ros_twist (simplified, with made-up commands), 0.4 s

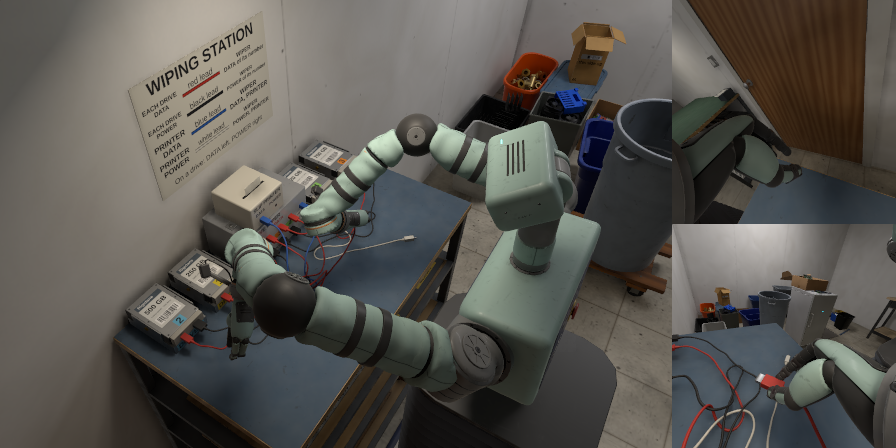R 477 -151 118, 36 -46 -81, -78 -62 1, 4, tips 13 27 104, 13 49 105, 5 38 53. L 458 347 192, 22 27 -94, 76 -65 -1, 8, tips 13 -25 105, 13 -54 105, 5 -36 63. Base. Camera -30 714 1132, 38 -59 -71, -84 -54 0

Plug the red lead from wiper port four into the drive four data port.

right_twist: {linear: {x: 0.158, y: -0.124, z: -0.005}, angular: {x: -0.01, y: -0.02, z: 1.14}}
right_gripper: {position: 0.000}
right_thumb: {thumb_x: 0.000, thumb_y: 0.000, thumb_z: 0.000}
right_index: {index_x: 0.000, index_y: 0.000, index_z: 0.000}
right_middle: {middle_x: 0.000, middle_y: 0.000, middle_z: 0.000}
left_twist: {linear: {x: 0.000, y: 0.000, z: 0.000}, angular: {x: 0.00, y: 0.00, z: 0.00}}
left_gripper: {position: 0.008}
left_thumb: {thumb_x: 0.000, thumb_y: 0.000, thumb_z: 0.000}
left_index: {index_x: 0.000, index_y: 0.000, index_z: 0.000}
left_middle: {middle_x: 0.000, middle_y: 0.000, middle_z: 0.000}
cmd_vel: {linear: {x: 0.000, y: 0.000}, angular: {z: 0.000}}
